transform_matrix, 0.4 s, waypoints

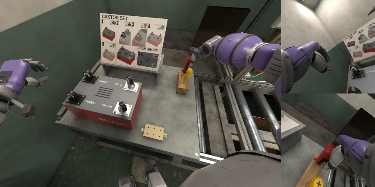R 565 -509 178, 7 5 -100, 88 -47 4, 49, tips 18 13 124, 24 78 125, 6 77 125, -10 42 58. L 475 242 360, 69 -12 -71, -70 12 -71, 17, tips 15 -31 124, 21 -63 125, 4 -63 126, -13 -64 121. Base. Head -17 53. Camera 87 -21 636, 57 -17 -80, -28 -96 0
right matrix: 0.464 0.883 0.070 0.565 0.882 -0.468 0.051 -0.509 0.078 0.038 -0.996 0.178; gripper: 0.049; thumb: 0.018 0.013 0.124; index: 0.024 0.078 0.125; middle: 0.006 0.077 0.125; ring: -0.010 0.042 0.058
left matrix: -0.167 -0.700 0.695 0.475 -0.986 0.116 -0.120 0.242 0.004 -0.705 -0.709 0.360; gripper: 0.017; thumb: 0.015 -0.031 0.124; index: 0.021 -0.063 0.125; middle: 0.004 -0.063 0.126; ring: -0.013 -0.064 0.121
base: 0.000 0.000 0.000
head: -0.288 0.932

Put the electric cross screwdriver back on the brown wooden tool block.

right matrix: 0.464 0.883 0.069 0.565 0.882 -0.468 0.051 -0.510 0.077 0.038 -0.996 0.178; gripper: 0.075; thumb: 0.015 0.002 0.124; index: 0.024 0.092 0.126; middle: 0.006 0.091 0.126; ring: -0.010 0.040 0.065
left matrix: -0.167 -0.699 0.695 0.475 -0.986 0.116 -0.120 0.242 0.004 -0.705 -0.709 0.360; gripper: 0.018
head: -0.287 0.932
